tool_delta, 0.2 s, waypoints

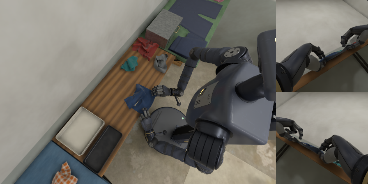R 174 862 332, -93 34 -11, -34 -94 -4, 9, tips 16 40 120, 21 62 123, 4 66 124, -12 66 122, -28 68 109. L 99 863 210, -33 35 88, 12 94 -33, 10, tips 16 -38 121, 23 -62 124, 6 -64 123, -10 -41 60, -21 -40 54. Base. Camera 876, 6 92 38, 100 -7 0

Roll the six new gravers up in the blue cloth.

R500500500500500500515t499487504i500506502m500501501r500502500l500502500 L500500500500500500516t499512503i501495501m500496501r500500504l500501503 B500500500
